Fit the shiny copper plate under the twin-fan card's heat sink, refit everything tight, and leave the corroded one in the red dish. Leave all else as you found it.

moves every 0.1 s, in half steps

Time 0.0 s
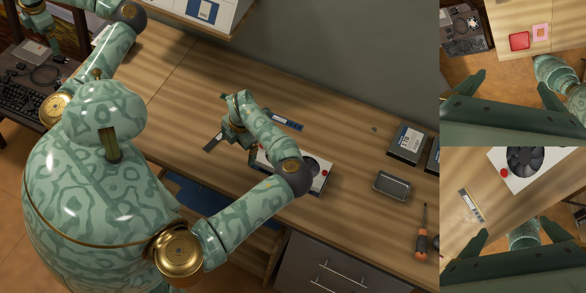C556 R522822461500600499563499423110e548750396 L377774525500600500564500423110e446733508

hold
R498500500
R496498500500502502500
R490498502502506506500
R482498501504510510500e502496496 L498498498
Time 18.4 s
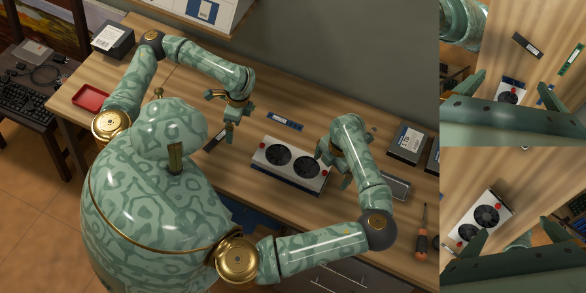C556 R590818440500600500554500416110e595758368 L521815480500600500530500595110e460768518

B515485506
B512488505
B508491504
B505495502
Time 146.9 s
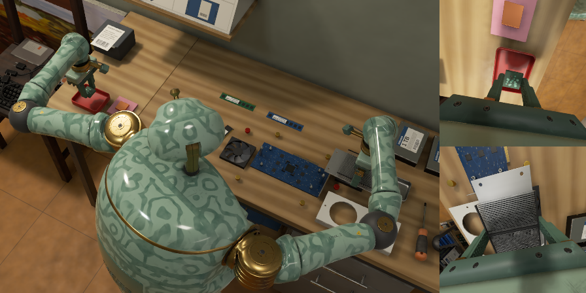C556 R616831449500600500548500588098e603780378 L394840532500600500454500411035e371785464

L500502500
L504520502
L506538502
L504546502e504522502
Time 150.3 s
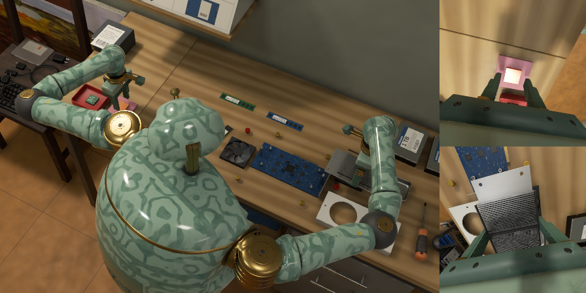C556 R616831449500600500548500588098e603780378 L423845525499600500454500411048e374783473

hold
hold
L500498500
L500502500
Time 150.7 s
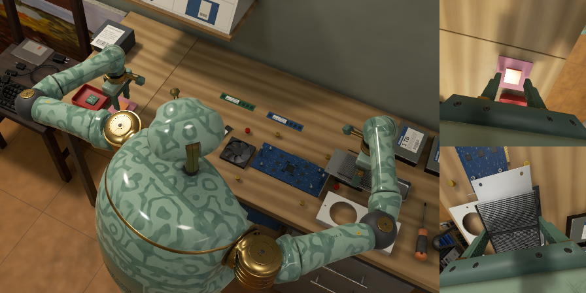C556 R616831449500600500548500588098e603780378 L423845525500600500454500411048e374784473

L498512500500498500500
L496522500
L498524500
L498518500
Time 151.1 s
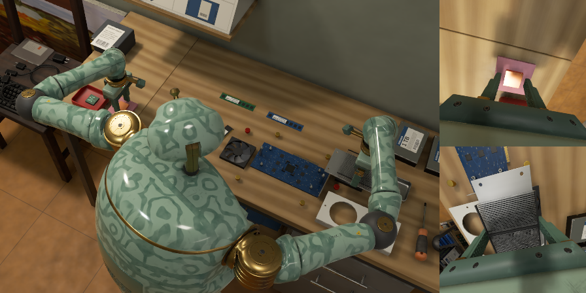C556 R616831449500600500548500588098e603780378 L423850526500600500455500411048e374784473

L500510500
hold
hold
L498498498500498500480
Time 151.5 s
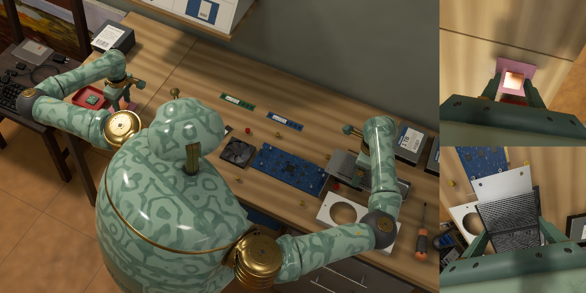C556 R616831449500600500548500588098e603780378 L423850526500600500455500411048e375784473

hold
hold
hold
hold
L506482498e500502500
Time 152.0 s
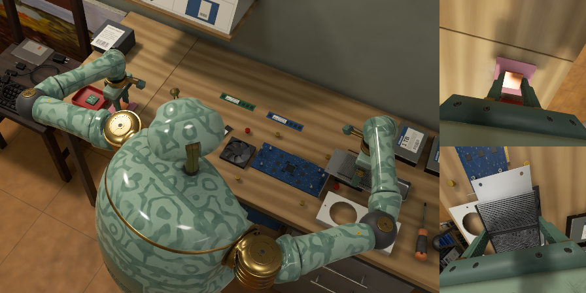C556 R616831449500600500548500588098e603780378 L423850525500600500456500410035e375784473

Re500498500 L520456495500500500504e502494506
L550448488e511484526
L587462479e524478553
L611476476500502500500e541476573
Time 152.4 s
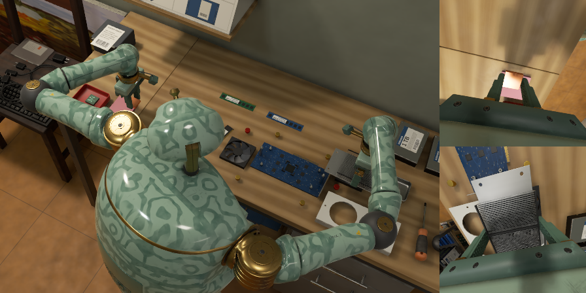C556 R616831449500600500548500588098e603780378 L437841523499600500456500410035e377781479

L617480474e555476584
L617482472
L617482472
L617482470
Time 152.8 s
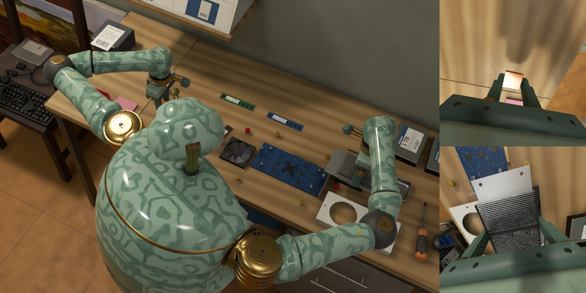C556 R616831449500600500548500588098e603780378 L463837518499600501455500411035e391776498

L615482470
L615484462498502498500
L614488456e614472558
L608490450e614470546
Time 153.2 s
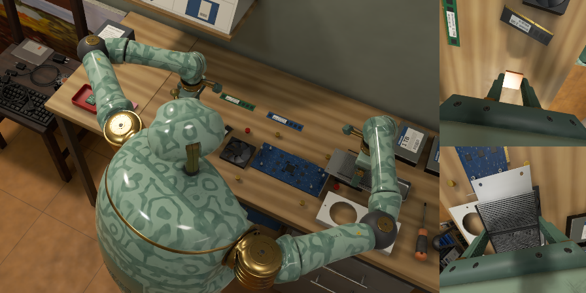C556 R616831449500600500548500588098e603780378 L488835510500600500454500411035e414770514

L606490446e619476534
L606492440e629480523
L606496436
L604496438
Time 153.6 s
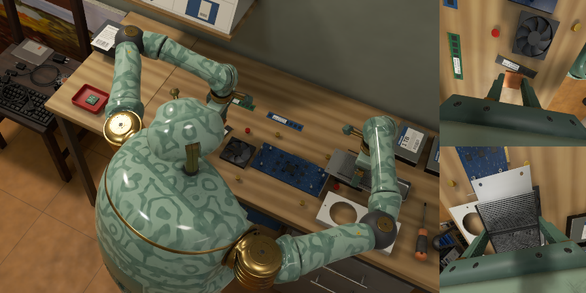C556 R616831449500600500548500588098e603780378 L512834497500600500454500411035e441765520

L606494440
L606494438
L606494438
L606494438
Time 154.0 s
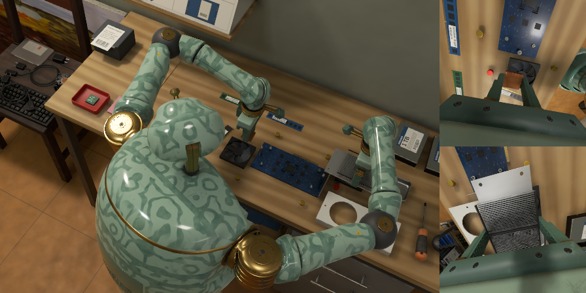C556 R616831449500600500548500588098e603780378 L535833484500600500454499411035e469763516

L606494438
L606494440502500498500
L606494440
L598514445
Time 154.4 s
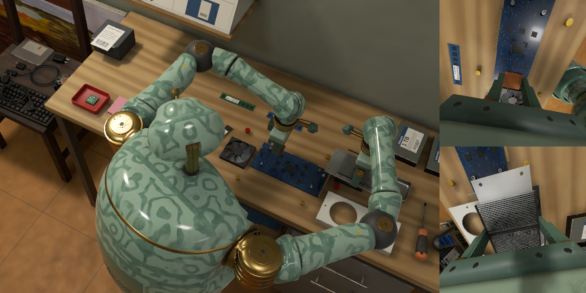C556 R616831449500600500548500588098e603780378 L558832471499600500454500411035e493763504

L580544455
L551564472
L520568489
L504548500
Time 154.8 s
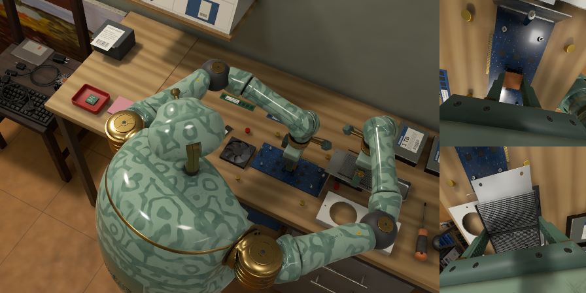C556 R616831449500600500548500588098e603780378 L567846466500600500454500411035e503773495

L500520504
hold
L498498502
hold
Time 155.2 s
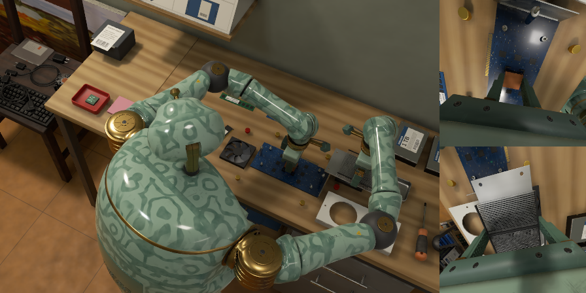C556 R616831449500600500548500588098e603780378 L567847467500600500454500411035e503775495

L498504500
L500510500
L500512498
L498514498
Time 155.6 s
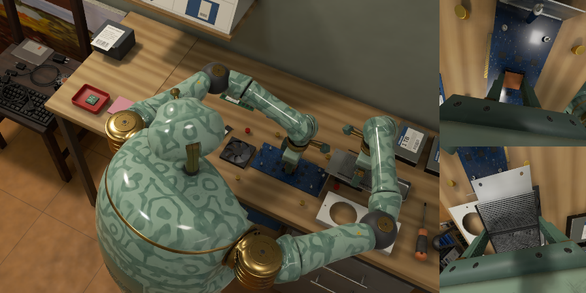C556 R616831449500600500548500588098e603780378 L567850466500600500454500411035e504776494

L498510498
hold
hold
L500498500
hold
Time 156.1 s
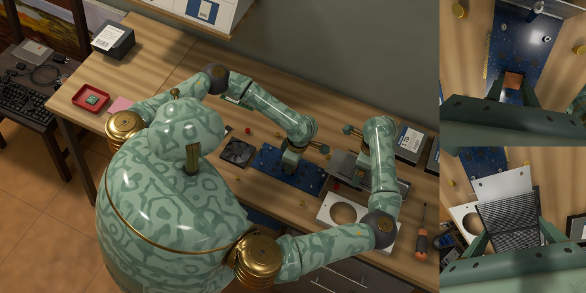C556 R616831449500600500548500588098e603780378 L567850466500600500454500411035e504777494

hold
hold
hold
L498500500500500500513
hold
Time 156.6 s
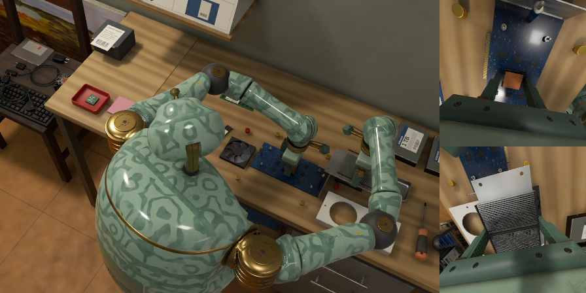C556 R616831449500600500548500588098e603780378 L567850466500600500454500411048e504777494

hold
L500498498
R490496506 L498486500
R473498521 L494464506
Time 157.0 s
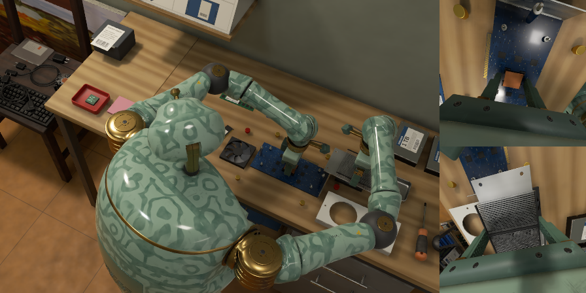C556 R615831450500600500548500587098e603780378 L567849467500600500454500411048e504777494

R457500541 L485450523
R442502556 L468452549
R434504566 L454462570
R430504568 L447470584
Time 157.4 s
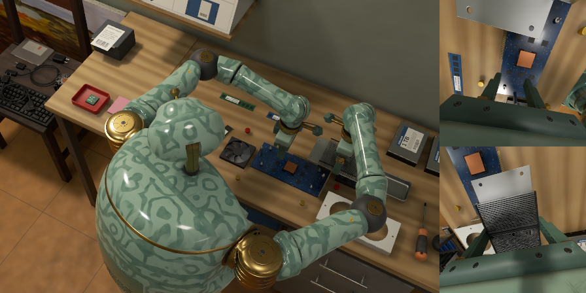C556 R602832463500600499548500588098e599781388 L560839478500600500454501411048e496770502

R428504568502498500500 L443476588
R430504568 L443478588
R432504566 L445480588
R432502566 L443480588
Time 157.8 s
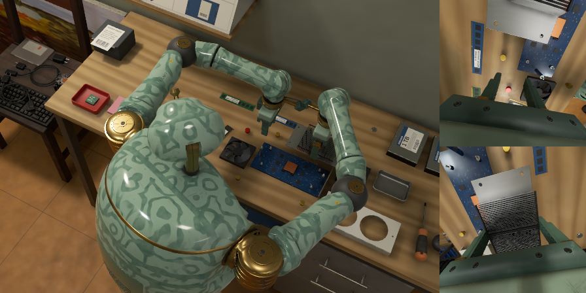C556 R586834477500600500548500588098e589781403 L547835498500600500454500411048e479768512

R438502558 L449482578
R452500544 L460484563
R471500527 L475488541
R488498512 L487494518
